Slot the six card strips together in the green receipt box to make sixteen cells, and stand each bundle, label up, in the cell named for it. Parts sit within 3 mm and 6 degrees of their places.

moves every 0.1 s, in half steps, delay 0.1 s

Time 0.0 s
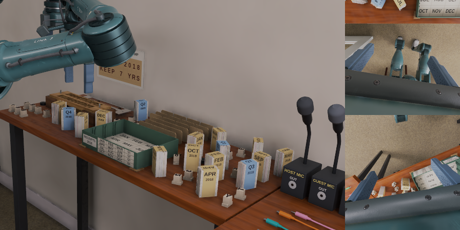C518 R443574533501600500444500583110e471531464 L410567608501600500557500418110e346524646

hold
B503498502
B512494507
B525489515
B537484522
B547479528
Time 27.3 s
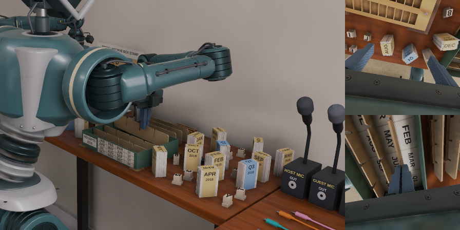C518 R482625607497600504567499574002e530556547 L413601663500600500574500433110e341557652

R500512500495500496500
R498522501494500495500
R498532501496500495500
R498532501
R500528500
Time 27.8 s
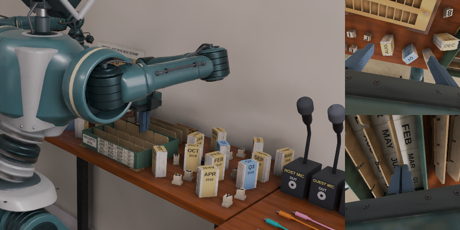C518 R482629607500600501567499574002e529557549 L413601663500600500574500433110e341557652

R500524500
R500514500
hold
hold
R501500502
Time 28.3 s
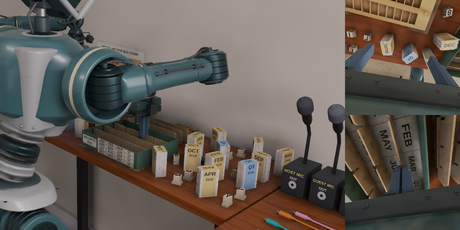C518 R482633607501600502567499574002e529559550 L413601663500600500574500433110e341557652

hold
hold
hold
R500500500500500500520
hold
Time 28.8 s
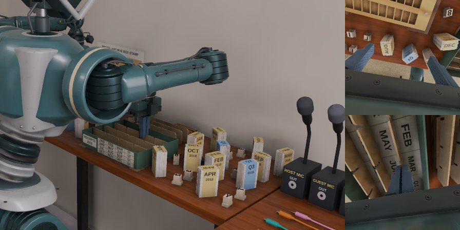C518 R482633607500600501567499574003e529559550 L413601663500600500574500433110e341557652

hold
hold
hold
R500498500
R499494498
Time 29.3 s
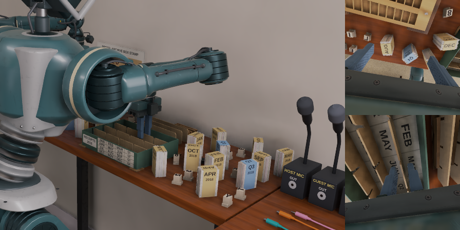C518 R482633607500600501567499574022e529559550 L413601663500600500574500433110e341557652

R499484498
R500472500
R511462512
R524458522
R530468527
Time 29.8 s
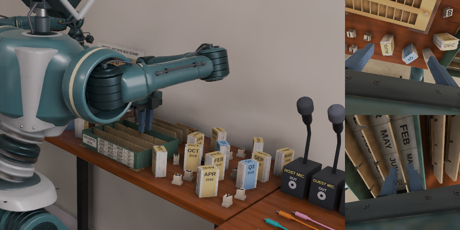C518 R484626609500600501567499574022e529556549 L413601663500600500574500433110e341557652

R527484527
R517496517
R508500507
hold
R500500500
R501500502
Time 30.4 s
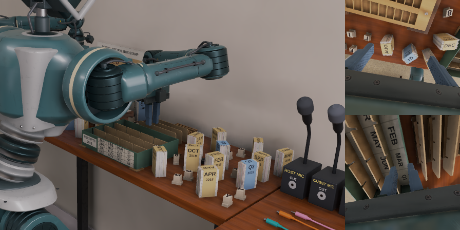C518 R488624612501600501567499574022e528555549 L413601663500600500574500433110e341557652

R514502519
R532506541
R540518548499500498500
R534530540
R522540523
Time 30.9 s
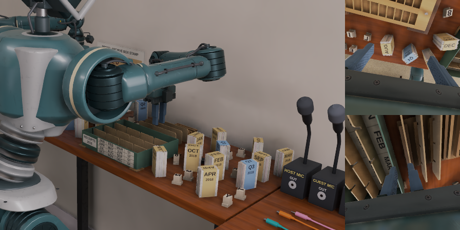C518 R495626620501600500567499574022e527557552 L413601663500600500574500433110e341557652

R511546512
R504542505
R501530502500500500478
R500516500
hold
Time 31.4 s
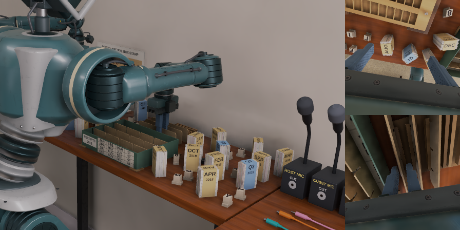C518 R497636622501600500567499574012e526563555 L413601663500600500574500433110e341557652

hold
hold
hold
R500498500
R500486500
R500470500
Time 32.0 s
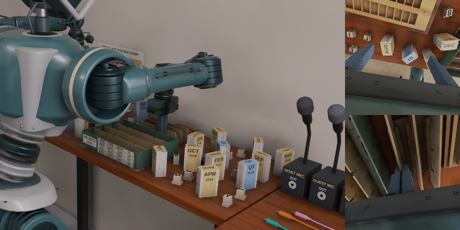C518 R497635622501600500567499574002e526563555 L413601663500600500574500433110e341557652

R500448500
R497432500
R490428493500482500500
R478434484498460501500e500462493
R469460475498436504500e503476490
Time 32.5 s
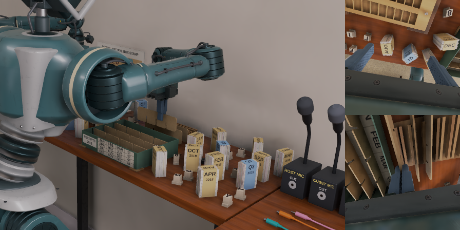C518 R495621621501600501561499580002e526557553 L413601663500600500574500433110e341557652

R461486471498422504500
R459504468498416504500
R456506468498412504500
R456506468498412504500
R456506468498414504500
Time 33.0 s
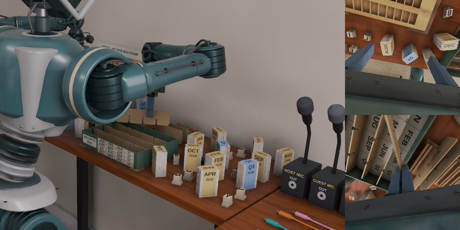C518 R485618614499600499493501600002e527555552 L413601663500600500574500433110e341557652

R459504468499416506500
R460504470499416506500e498506504
R468504477499434506500e498504504
R477504482499454506500e500502500
R487502489500474503500
